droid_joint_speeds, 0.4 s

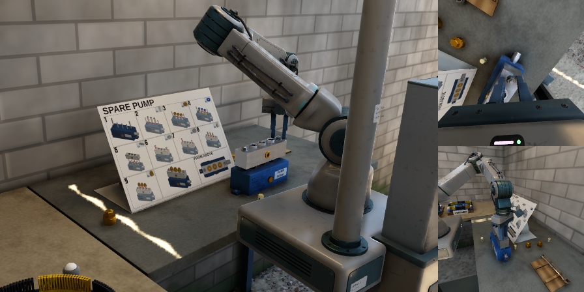R joints -36 56 -85 123 63 68 148, 429 -170 149, 0 -2 -100, -75 -66 1, 23. Torso joints 577. Base. Camera -537 845 587, 74 -59 -33, -61 -79 4

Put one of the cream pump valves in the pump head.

[-0.05, -0.06, -0.08, -0.07, -0.11, 0.10, 0.08, 0.79, 0.000, 0.000, 0.000, 0.000]
